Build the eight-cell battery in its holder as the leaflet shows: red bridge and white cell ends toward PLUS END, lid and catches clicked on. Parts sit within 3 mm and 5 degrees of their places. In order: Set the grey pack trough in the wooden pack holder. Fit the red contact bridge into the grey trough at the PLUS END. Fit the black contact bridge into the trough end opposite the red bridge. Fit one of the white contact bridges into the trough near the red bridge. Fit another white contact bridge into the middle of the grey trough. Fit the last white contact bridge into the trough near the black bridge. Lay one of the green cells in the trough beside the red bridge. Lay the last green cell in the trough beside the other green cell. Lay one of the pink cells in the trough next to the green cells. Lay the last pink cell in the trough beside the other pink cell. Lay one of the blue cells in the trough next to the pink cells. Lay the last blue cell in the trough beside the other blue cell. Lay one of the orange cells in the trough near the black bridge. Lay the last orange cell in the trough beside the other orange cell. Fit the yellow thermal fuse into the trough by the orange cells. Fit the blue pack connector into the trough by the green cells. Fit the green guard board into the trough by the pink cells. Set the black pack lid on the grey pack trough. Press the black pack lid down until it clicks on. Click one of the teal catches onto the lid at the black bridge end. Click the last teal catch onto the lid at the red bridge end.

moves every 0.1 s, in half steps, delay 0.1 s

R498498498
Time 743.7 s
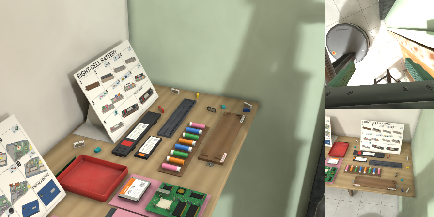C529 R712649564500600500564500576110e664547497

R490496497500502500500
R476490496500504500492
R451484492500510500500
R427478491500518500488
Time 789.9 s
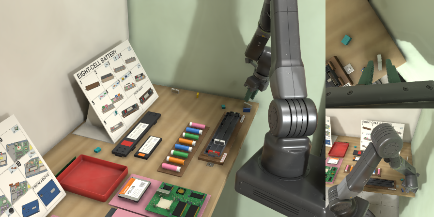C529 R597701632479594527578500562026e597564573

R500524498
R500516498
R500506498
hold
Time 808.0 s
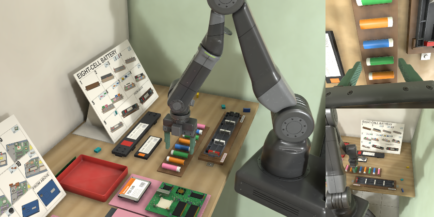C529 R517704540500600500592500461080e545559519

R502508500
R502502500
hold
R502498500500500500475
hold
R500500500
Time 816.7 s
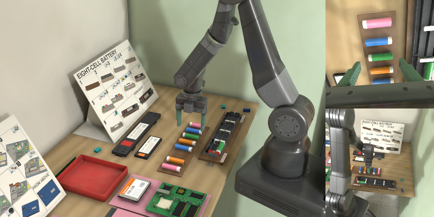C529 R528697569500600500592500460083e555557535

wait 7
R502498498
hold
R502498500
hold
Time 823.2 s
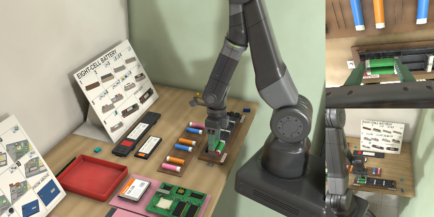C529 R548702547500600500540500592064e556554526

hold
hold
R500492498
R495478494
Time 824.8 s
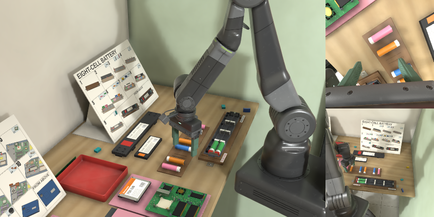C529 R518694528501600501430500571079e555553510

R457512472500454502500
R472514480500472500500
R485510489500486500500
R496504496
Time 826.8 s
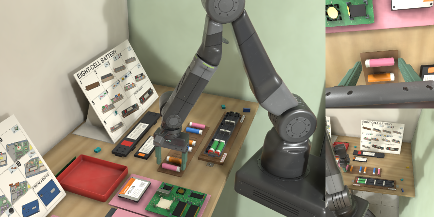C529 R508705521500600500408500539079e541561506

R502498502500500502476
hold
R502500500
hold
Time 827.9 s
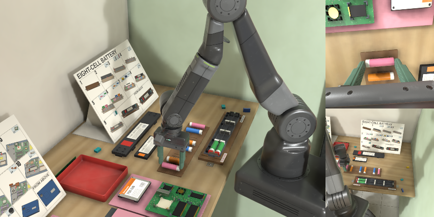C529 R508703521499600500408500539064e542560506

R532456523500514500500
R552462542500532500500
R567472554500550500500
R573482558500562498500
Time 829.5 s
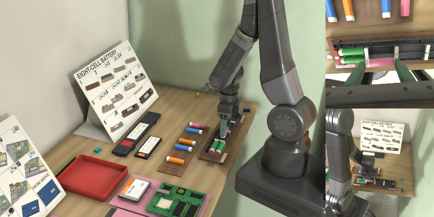C529 R560696562500600500539500592064e571550532

hold
hold
R500498500
hold
R500504500
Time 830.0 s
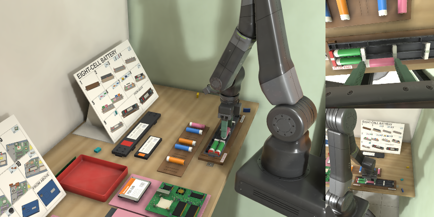C529 R561698562500600500540500592064e569551535

R500508500
R498510500
R498508500
R500508500
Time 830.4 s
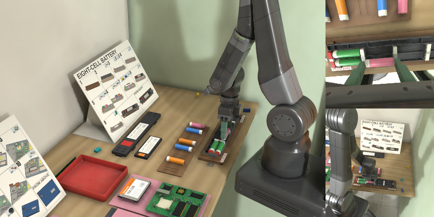C529 R561699563500600500540500592064e567552536

R502508500
R502510498
R500510498
hold
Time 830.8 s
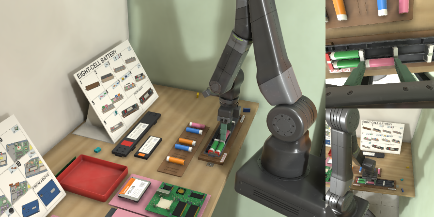C529 R561701563500600500540500592064e565553539

hold
hold
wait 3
R500500498
hold
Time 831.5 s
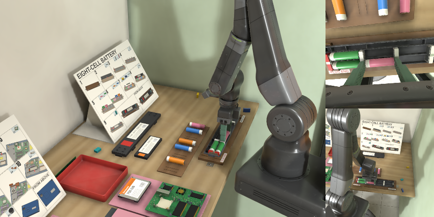C529 R561702562500600500540500592064e564554539

hold
hold
R500500500500500500514
R500500500500500500508
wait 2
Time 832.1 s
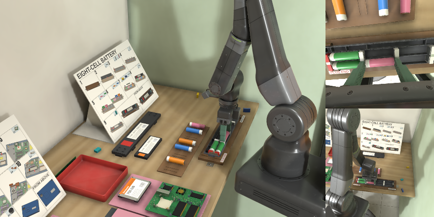C529 R561702562500600500540500592064e564554539

hold
hold
R500490500
R496478504502502500500
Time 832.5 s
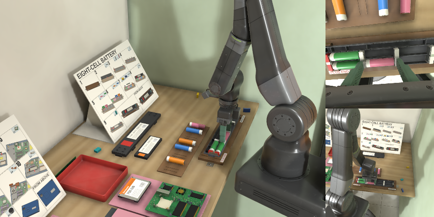C529 R561702562500600500540500592072e564554539

R489472511502514500500
R478476522500534500500
R469482535498554500503
R464488541498572500500
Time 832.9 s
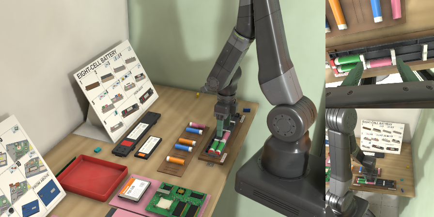C529 R558697565500600501551500586072e568551536

R460492544500582500506
R460494544500586500500
R460496546500588500508
R460498546500586500500
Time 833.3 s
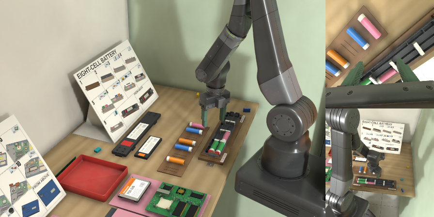C529 R549695575500600500591500541072e566553539

R460502544500582500500
R462504542500576500500
R469508535502560500500
R478512524502538502500
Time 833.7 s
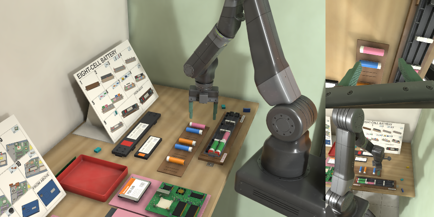C529 R540695585500600499598500479080e561557544

R487508513500520502500
R496502504
hold
hold
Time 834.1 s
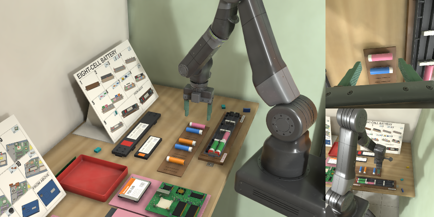C529 R537697589500600500592500461080e559559547

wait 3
R502498498
hold
hold
R502510498
R502520498
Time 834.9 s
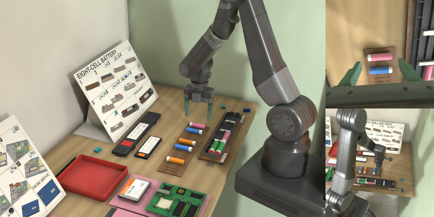C529 R537697589500600500592500461080e559559547

R502528498
R502528500
R500524500502500500500
R500516498
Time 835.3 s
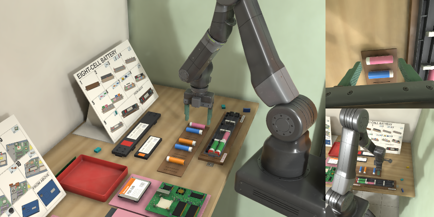C529 R537703589500600500592500461080e555562550

R502508498
hold
hold
R500498498500500500475
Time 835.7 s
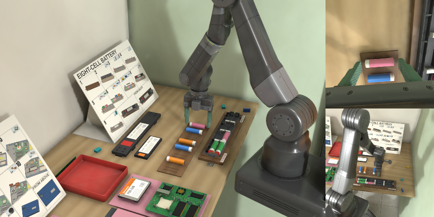C529 R537705589500600500592500461080e553563552

hold
hold
hold
hold
hold
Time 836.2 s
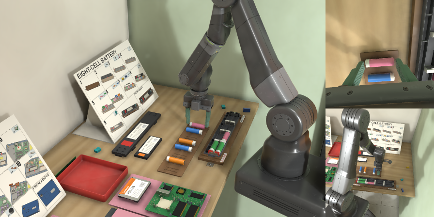C529 R537705589500600500592500461064e553563551

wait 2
R502486500
R502472498
R505464491500494500500
R511466487500486500500
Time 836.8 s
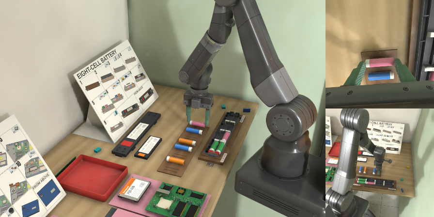C529 R537703589500600500592500461064e555562550

R518472478500468500500
R525478468500448500500
R531484461500432500500
R532488459500422500500
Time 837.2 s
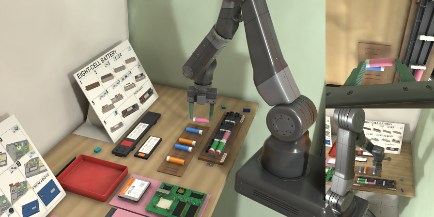C529 R541696584500600500599500485064e561557544

R532492459500418500500
R532496459500416500500
R532498459500416498500
R532500459500418498500
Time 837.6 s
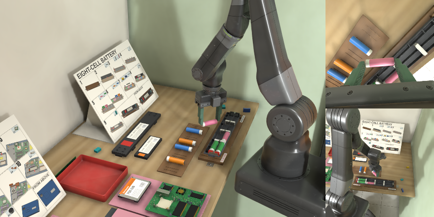C529 R548695575499600501589500546064e566553538

R531502461498426500500
R529506463498436500500
R522512474500456500500
R513514485500478500500
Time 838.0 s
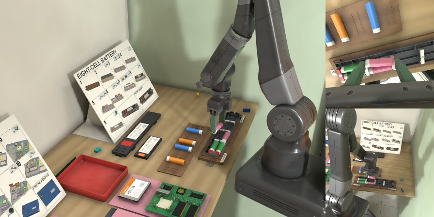C529 R554696566500600500550500587064e568551535

R505508491500492500500
R502502498
hold
R500500500500500500500
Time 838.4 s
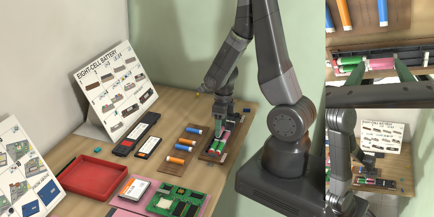C529 R556698564500600500541500591064e567552535

hold
hold
hold
R500500500
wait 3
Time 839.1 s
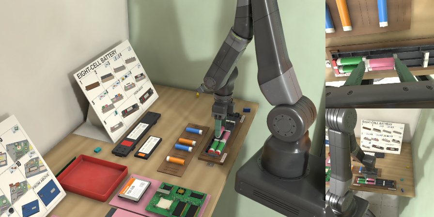C529 R556698564500600500541500591064e566552536

R500502500
R500506500
R500508500
R500508500
R502508498500498500500
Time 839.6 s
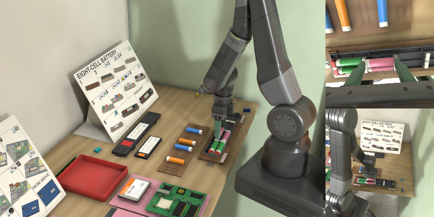C529 R556699565500600500541500591064e565553537

R502508498
R500508500
R500508500
R500506500
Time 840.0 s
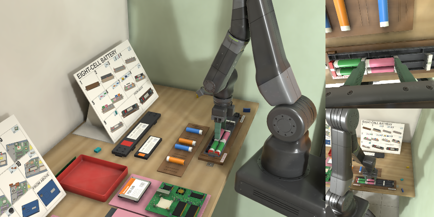C529 R556701565500600500540500592064e563554538

R502504498
hold
hold
R500498500
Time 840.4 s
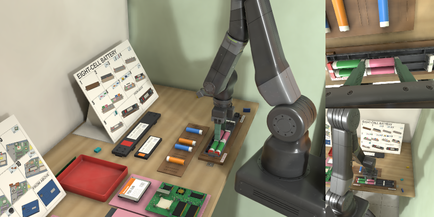C529 R556702565500600500540500592064e562555539

R500498500500500500514
R502498500500500500508
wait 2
R500500498
hold
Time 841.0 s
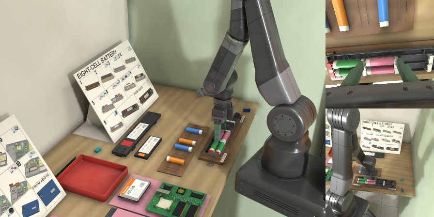C529 R556702565500600500540500592072e562555539

R498492498
R494478497
R483472491500488500500
R469474487502466500500
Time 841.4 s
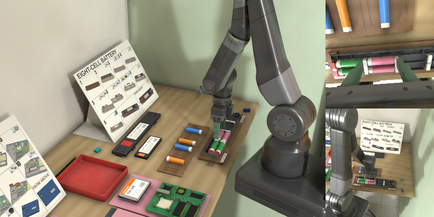C529 R555699564500600500539500592072e564553537

R454482480500444500503
R444486475500426500500
R438490475500416500506
R439494473500414500500
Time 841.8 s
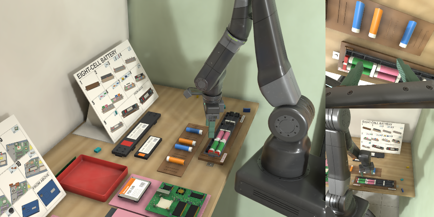C529 R544695560500600501492499600078e564551530

R440498475498414500500
R440500475498412500500
R442502475500416502500
R444504475500424502500
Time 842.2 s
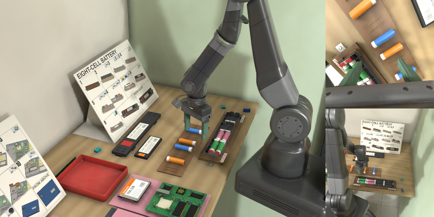C529 R530695554500600500432500573078e559553526

R454508478500440500505
R467512485500462500500
R481510492498480502500
R494504497498492502497
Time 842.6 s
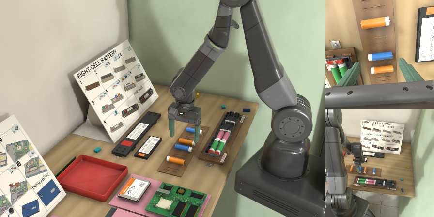C529 R520697550500600500409500541083e552555523

R500500500500500500500
hold
hold
hold
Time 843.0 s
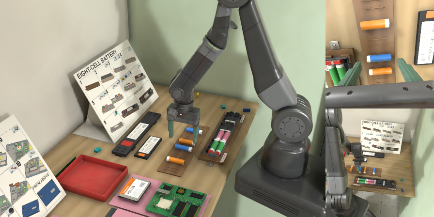C529 R520698550500600500408500540080e551556523

hold
hold
hold
R504498502
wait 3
R504508498500498500500
R504520498
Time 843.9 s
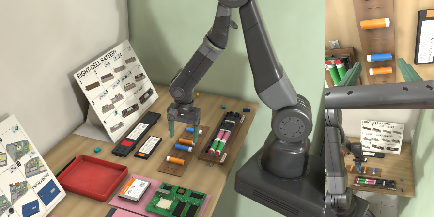C529 R520697550500600500408500540080e551556524

R504526500
R502528500
R502524500
R502516500
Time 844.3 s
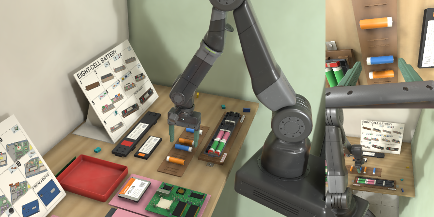C529 R521703550500600500408500539080e546559525

R502508500
hold
hold
R502498500500500502475
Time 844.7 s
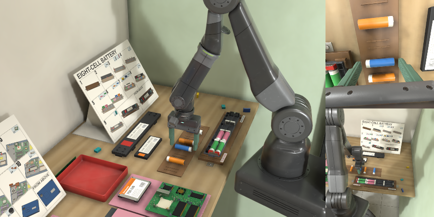C529 R521705550500600500408500539080e544560526

hold
hold
hold
hold
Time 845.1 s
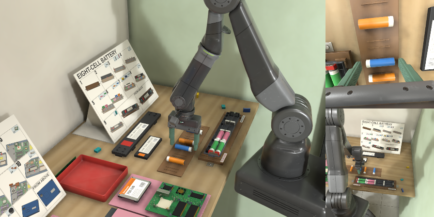C529 R521705550500600500408500539080e544560526

hold
hold
hold
R500486500
R502472500
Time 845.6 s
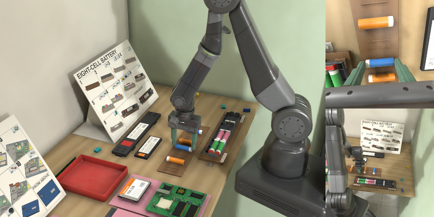C529 R521705550500600500408500539064e544560526

R512462505500504500500
R525460514500510500500
R545464526500528500500
R560474537500548500500
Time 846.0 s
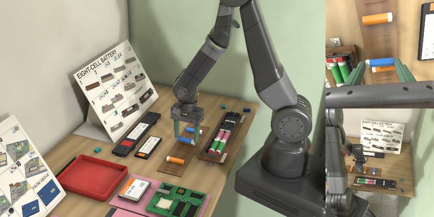C529 R524697552499600500411499545064e552555525

R568482542500562500500
R568486542500568498500
R568490542500572498500
R568494542500572498500
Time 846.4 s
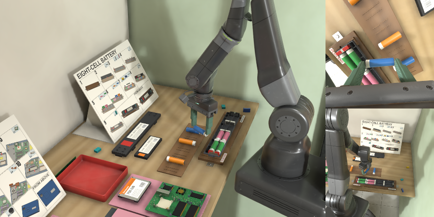C529 R539693561499600500442500582064e563552528

R570498542500572498500
R570500542502572500500
R568502542502572500500
R568506542500570498500
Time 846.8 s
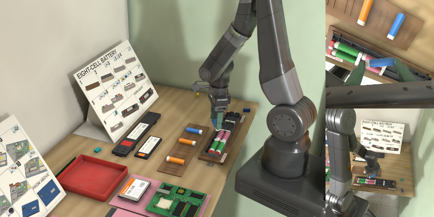C529 R554693571499600500495500600064e570550534

R564510538500560498500
R555512533502548498500
R538516523502532498500
R521520512500516500500
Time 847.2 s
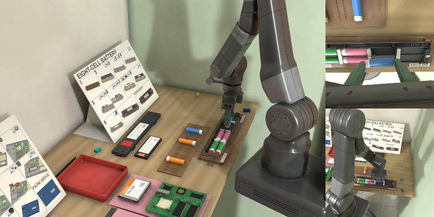C529 R567695579500600500536500593064e574551542

R510514505
hold
hold
hold
hold
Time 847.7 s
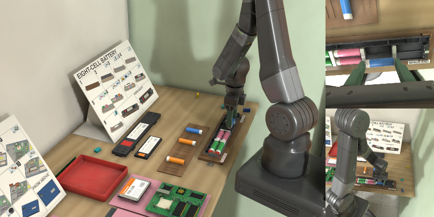C529 R569698580500600500540500592064e574553546

hold
R498498498
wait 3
R500502498
R500506498
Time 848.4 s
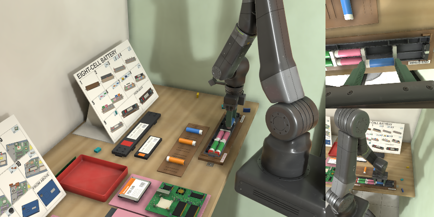C529 R569697580500600500540500592064e574553546

R500510500
R500510500
R500508498
R502508498
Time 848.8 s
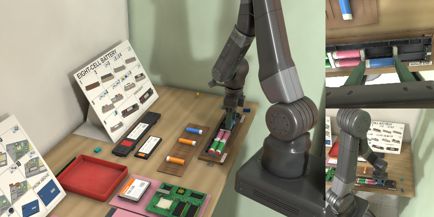C529 R568700580500600500540500592064e572554548

R502510500
R500510500
R500506498
hold
